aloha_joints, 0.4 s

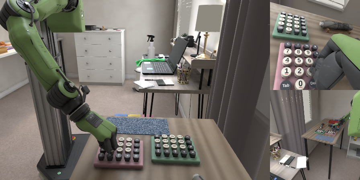R joints -46 75 65 13 108, 295 -647 44, 18 16 -97, 83 -56 6, 0, tips 21 44 80, 18 45 124, 6 43 75, -10 40 67. Torso joints 724. Base. Camera 335 -1141 434, 7 93 -37, 100 -7 1
[-0.805, 1.305, 1.140, 0.220, 1.889, 0.00, 0.021, 0.044, 0.080, 0.018, 0.045, 0.124, 0.006, 0.043, 0.075, -0.010, 0.040, 0.067, 0.724, 0.000, 0.000, 0.000]

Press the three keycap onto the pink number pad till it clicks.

[-0.820, 1.349, 1.131, 0.268, 2.005, 0.00, 0.022, 0.045, 0.081, 0.018, 0.049, 0.125, 0.006, 0.043, 0.075, -0.010, 0.040, 0.067, 0.723, 0.000, 0.000, 0.000]
